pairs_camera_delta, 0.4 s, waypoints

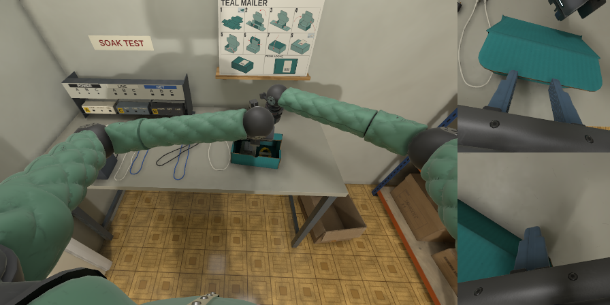R 182 -123 982, -6 50 86, 78 -52 35, 0. L 100 -56 758, 9 12 99, 99 12 -11, 45. Base. Head 10 48. Camera 736, 0 -66 -75

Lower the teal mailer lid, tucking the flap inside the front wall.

R: position x=-35 y=+27 z=+19 rotation rx=-11.2 ry=-1.2 rz=-7.6 grip=+1 | L: position x=-1 y=+0 z=+1 rotation rx=+0.0 ry=-0.1 rz=+0.0 grip=-1
